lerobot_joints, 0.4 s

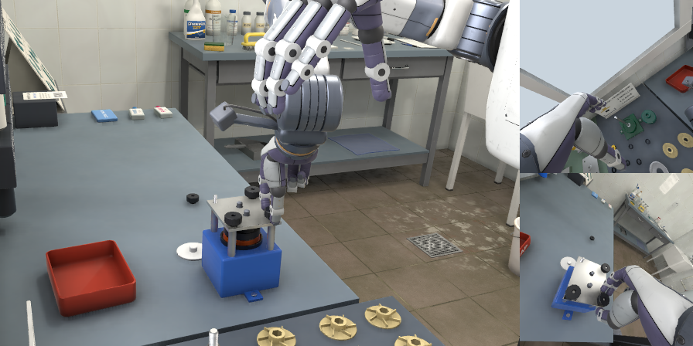R joints 103 18 -117 96 -79 104 -1, 484 -143 140, 0 0 -100, -29 -96 0, 29, tips 15 25 124, 23 69 125, 6 69 125, -10 40 65, -21 39 60. L joints 103 35 -73 101 71 -96 62, 572 117 391, 0 0 -100, -100 0 0, 96, tips 15 12 123, 21 -106 124, 4 -106 125, -13 -107 122, -28 -104 102. Torso joints 741. Base. Camera 819 528 505, -39 -84 -38, -92 39 6
{"right_j1.pos": 103.3, "right_j2.pos": 18.4, "right_j3.pos": -117.0, "right_j4.pos": 96.0, "right_j5.pos": -79.2, "right_j6.pos": 103.6, "right_j7.pos": -0.7, "right_grip.pos": 31, "right_thumb_x.pos": 14.8, "right_thumb_y.pos": 24.6, "right_thumb_z.pos": 124.2, "right_index_x.pos": 23.5, "right_index_y.pos": 68.9, "right_index_z.pos": 125.2, "right_middle_x.pos": 6.4, "right_middle_y.pos": 68.9, "right_middle_z.pos": 124.8, "right_ring_x.pos": -9.7, "right_ring_y.pos": 40.2, "right_ring_z.pos": 65.3, "right_little_x.pos": -21.3, "right_little_y.pos": 39.2, "right_little_z.pos": 59.6, "left_j1.pos": 103.0, "left_j2.pos": 34.7, "left_j3.pos": -72.7, "left_j4.pos": 100.6, "left_j5.pos": 71.2, "left_j6.pos": -96.3, "left_j7.pos": 61.9, "left_grip.pos": 100, "left_thumb_x.pos": 15.1, "left_thumb_y.pos": 12.0, "left_thumb_z.pos": 123.1, "left_index_x.pos": 21.1, "left_index_y.pos": -105.7, "left_index_z.pos": 124.2, "left_middle_x.pos": 4.0, "left_middle_y.pos": -106.2, "left_middle_z.pos": 125.3, "left_ring_x.pos": -12.5, "left_ring_y.pos": -106.9, "left_ring_z.pos": 121.5, "left_little_x.pos": -28.1, "left_little_y.pos": -104.4, "left_little_z.pos": 102.2, "t1.pos": 741.1, "forward.pos": 0.0, "left.pos": 0.0, "turn_left.pos": 0.0}

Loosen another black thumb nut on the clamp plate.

{"right_j1.pos": 99.4, "right_j2.pos": 22.0, "right_j3.pos": -114.7, "right_j4.pos": 81.4, "right_j5.pos": -56.4, "right_j6.pos": 101.3, "right_j7.pos": 34.8, "right_grip.pos": 31, "right_thumb_x.pos": 14.9, "right_thumb_y.pos": 24.1, "right_thumb_z.pos": 124.3, "right_index_x.pos": 23.9, "right_index_y.pos": 69.0, "right_index_z.pos": 125.2, "right_middle_x.pos": 6.5, "right_middle_y.pos": 68.9, "right_middle_z.pos": 124.8, "right_ring_x.pos": -9.7, "right_ring_y.pos": 40.3, "right_ring_z.pos": 65.7, "right_little_x.pos": -21.0, "right_little_y.pos": 39.2, "right_little_z.pos": 58.9, "left_j1.pos": 103.0, "left_j2.pos": 34.7, "left_j3.pos": -72.7, "left_j4.pos": 100.6, "left_j5.pos": 71.2, "left_j6.pos": -96.4, "left_j7.pos": 61.9, "left_grip.pos": 100, "left_thumb_x.pos": 15.1, "left_thumb_y.pos": 12.0, "left_thumb_z.pos": 123.1, "left_index_x.pos": 21.1, "left_index_y.pos": -105.7, "left_index_z.pos": 124.2, "left_middle_x.pos": 4.0, "left_middle_y.pos": -106.2, "left_middle_z.pos": 125.3, "left_ring_x.pos": -12.5, "left_ring_y.pos": -106.9, "left_ring_z.pos": 121.5, "left_little_x.pos": -28.1, "left_little_y.pos": -104.4, "left_little_z.pos": 102.2, "t1.pos": 740.8, "forward.pos": 0.0, "left.pos": -0.1, "turn_left.pos": 0.0}
